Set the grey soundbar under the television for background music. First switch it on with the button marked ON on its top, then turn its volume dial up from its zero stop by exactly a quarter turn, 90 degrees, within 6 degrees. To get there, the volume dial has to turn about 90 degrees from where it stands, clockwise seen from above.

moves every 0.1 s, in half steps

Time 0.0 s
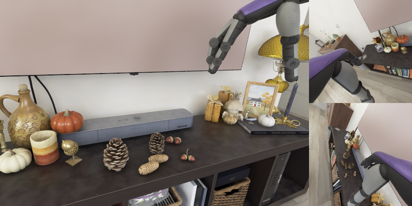C521 R569518382501600500407500538168t526482716i537682718m507683719r478684713l451681680e714489356 L435504267500600500593500462168t526519716i537318718m507317719r478316713l451319680e443452136

R503498500 L501498499
Rt512507502i500506498m500502500
Rt564546501i503526488m500516498r499507498l499501499
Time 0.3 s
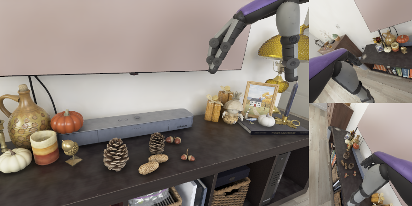C521 R569518382501600500407500538168t529483717i537683718m507683719r478684713l451681680e714489357 L435504267500600500593500462168t526519716i537318718m507317719r478316713l451319680e443452136

Rt601598477i507551469m500540492r498521493l495508495
Rt588641441i509558458m501560479r494551474l489518488
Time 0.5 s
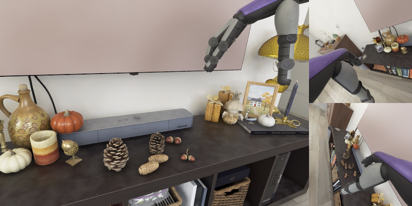C521 R569518382500600500408500538153t592525716i540705708m507702717r477692710l450679681e714489356 L435504267500600500593500462168t526519716i537318718m507317719r478316713l451319680e443452136

Rt517649418i507541467m501563465r493551471l482532473
Rt468606436m501535476r494542469l484528474
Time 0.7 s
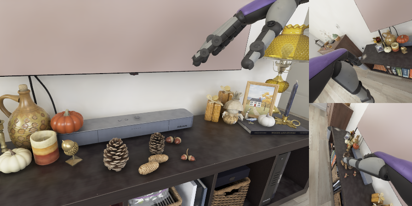C521 R569518382500600500408500538089t638627663i545738684m508747698r473732690l441696669e714489356 L435504267500600500593500462168t526519716i537318718m507317719r478316713l451319680e443452136

Rt468549470i501510490m500518484r497516486l490518481
Rt484512494i501506493m500505495l495509489
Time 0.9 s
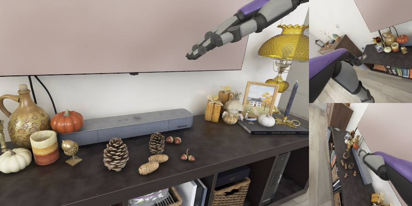C521 R569518382500600500408500538049t605676633i546742681m508761686r470748676l432711655e714489356 L435504267500600500593500462168t526519716i537318718m507317719r478316713l451319680e443452136

Rt493493512i503492507m500454529r501477518
Rt485479524i505477519m500353526r506393535l504457527
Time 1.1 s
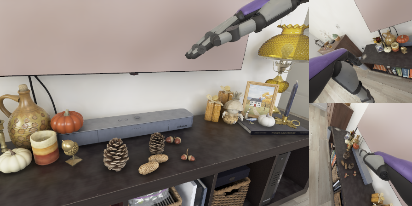C521 R569518382501600500407500538046t602676637i547740683m508755692r470743680l431712653e714489357 L435504267500600500593500462168t526519716i537318718m507317719r478316713l451319680e443452136

Rt471469528i505468523m501313456r511328483l520382518
Rt462469519i503471517m502366402r511351410l529356460
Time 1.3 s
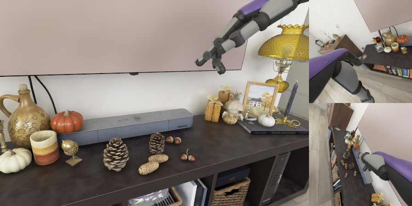C521 R569518382501600500407501538000t587657657i550716702m508616707r477636708l439660683e713489357 L435504267500600500593500462168t526519716i537318718m507317719r478316713l451319680e443452136

Rt469480512i501483509m501454408r506429397l523405413
Rt486492501l513470432
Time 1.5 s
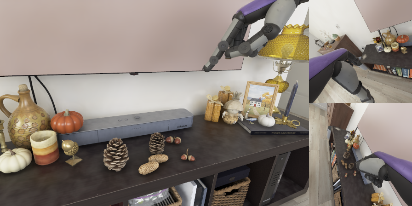C521 R569518382501600500408501538000t561641666i550695713m509569625r482563619l458563625e713489357 L435504267500600500593500462168t526519716i537318718m507317719r478316713l451319680e443452136

Rt497496502i500499499m500502487l504502472
Rt500498499r500501496l501502493
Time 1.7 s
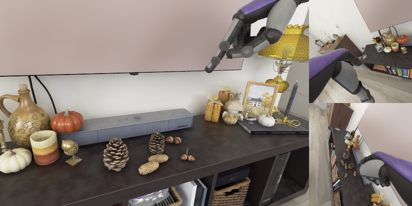C521 R569518382501600500407500538000t558639666i550691715m509570614r483565606l461564600e714489357 L435504267500600500593500462168t526519716i537318718m507317719r478316713l451319680e443452136

R494508506t499497500i501503498r500501497
R484522518500500503500t500499499
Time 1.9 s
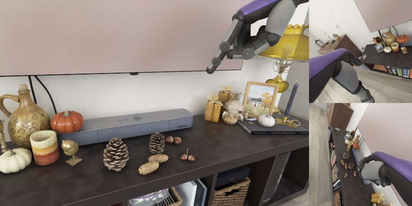C521 R568519383501600500407500538000t558637666i549687716m509571612r483566604l462566596e713489357 L435504267500600500593500462168t526519716i537318718m507317719r478316713l451319680e443452136

R470542535501500504500t500500499i501506496r500500499
R458558548503500506500
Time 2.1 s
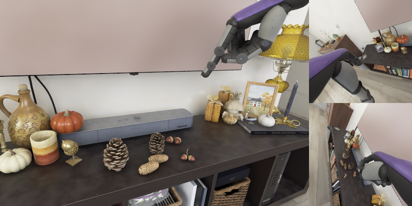C521 R565523386500600500407500538000t558637666i550687717m509571612r483566603l462566595e712489359 L435504267500600500593500462168t526519716i537318718m507317719r478316713l451319680e443452136

R450566555503500508500i501506496
R450570558504500510500
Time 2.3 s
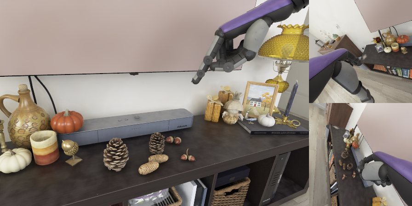C521 R559531392500600500407500537000t558637665i550686717m509571612r483566603l462566595e709488362 L435504267500600500593500462168t526519716i537318718m507317719r478316713l451319680e443452136

R450568558506500511500i501507496
R450568558506502514500i501507496
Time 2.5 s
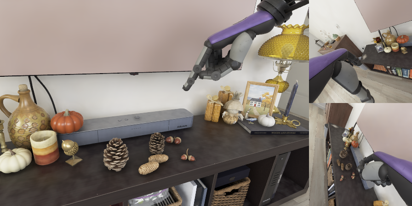C521 R553538398499600500407499537000t558637665i550686717m509571612r483566603l462566595e705488366 L435504267500600500593500462168t526519716i537318718m507317719r478316713l451319680e443452136

R449568559507502516500e463514520
R450570558
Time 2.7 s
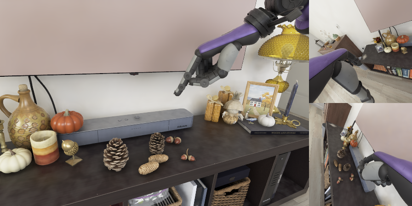C521 R547546405496600501407496537000t558637665i550686717m509571612r483566603l462566595e702488368 L435504267500600500593500462168t526519716i537318718m507317719r478316713l451319680e443452136

R450568558508502514500
R450566558507502516500
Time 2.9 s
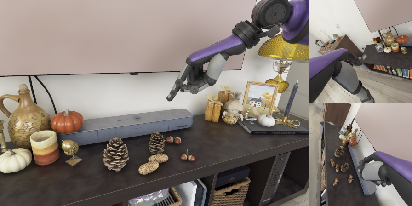C521 R541554411495600501407495537000t558637665i550686717m509571612r483566603l462566595e697488372 L435504267500600500593500462168t526519716i537318718m507317719r478316713l451319680e443452136

R450568558507502516500
R449568559507502516500
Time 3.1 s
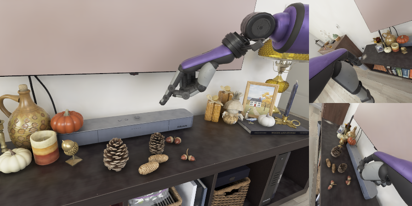C521 R535562417493600502407493537000t558637665i550686717m509571612r483566603l462566595e692489375 L435504267500600500593500462168t526519716i537318718m507317719r478316713l451319680e443452136

R450568558507502516500
R450566558508502517500
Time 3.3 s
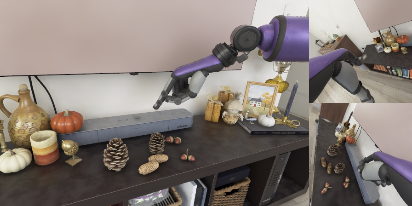C521 R529570424491600502407491536000t558637665i550686717m509571612r483566603l462566595e686491377 L435504267500600500593500462168t526519716i537318718m507317719r478316713l451319680e443452136

R456556549
R466544537507502513500
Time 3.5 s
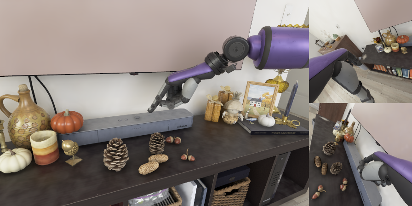C521 R524577429489599503408488536000t558637665i550686717m509571612r483566603l462566595e680495378 L435504267500600500593500462168t526519716i537318718m507317719r478316713l451319680e443452136

R480522523
R494508508
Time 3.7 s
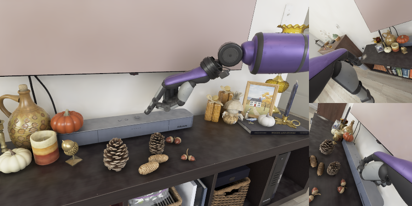C521 R521580432487599504408486536000t558637665i550686717m509571612r483566603l462566595e678497378 L435504267500600500593500462168t526519716i537318718m507317719r478316713l451319680e443452136

hold
R503498500504502504500
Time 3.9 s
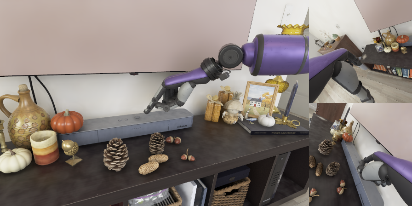C521 R521580433485599505408484536000t558637665i550686717m509571612r483566603l462566595e678498377 L435504267500600500593500462168t526519716i537318718m507317719r478316713l451319680e443452136

hold
hold
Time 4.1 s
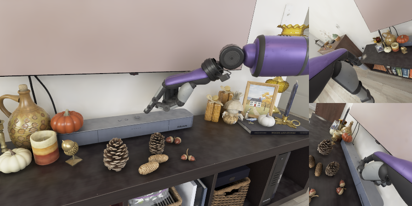C521 R521580433484599506409483537000t558637665i550686717m509571612r483566603l462566595e679499376 L435504267500600500593500462168t526519716i537318718m507317719r478316713l451319680e443452136

R480502494501500501500
R449506489501502501500
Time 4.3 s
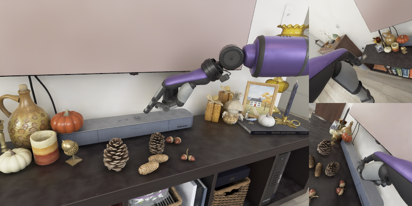C521 R519580432483598506409482537000t558637665i550686717m509571612r483566603l462566595e677500376 L435504267500600500593500462168t526519716i537318718m507317719r478316713l451319680e443452136

R429510486
R426506486
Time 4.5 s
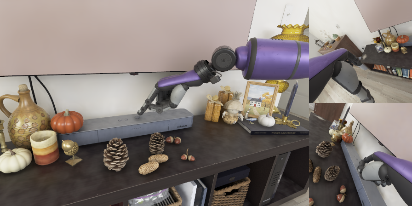C521 R512582431485599506409484538000t558637665i550686717m509571612r483566603l462566595e670504376 L435504267500600500593500462168t526519716i537318718m507317719r478316713l451319680e443452136

R434502487
R439502490
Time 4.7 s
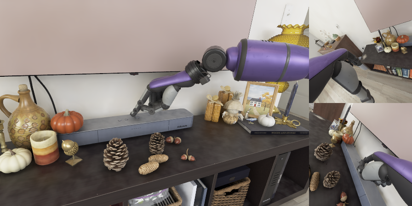C521 R503583430486599506409484538000t558637665i550686717m509571612r483566603l462566595e660509375 L435504267500600500593500462168t526519716i537318718m507317719r478316713l451319680e443452136

R446506491503502506500
R453508490
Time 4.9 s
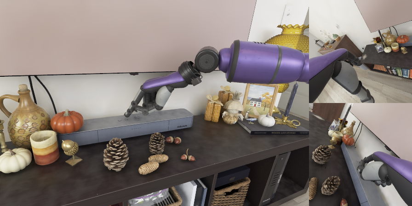C521 R498584429485599506409484538000t558637665i550686717m509571612r483566603l462566595e657511375 L435504267500600500593500462168t526519716i537318718m507317719r478316713l451319680e443452136

R465506490
R475506494
